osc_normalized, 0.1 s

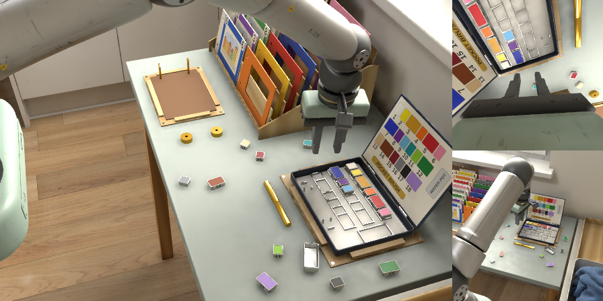R 676 18 54, 2 7 -100, -97 26 0, 30. Base. Camera 265 -644 726, 23 71 -67, 95 -30 0

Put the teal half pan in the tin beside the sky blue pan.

[-0.008, 0.093, -0.010, 0.017, -0.010, -0.076, 0.45, 0.000, 0.000, 0.000]
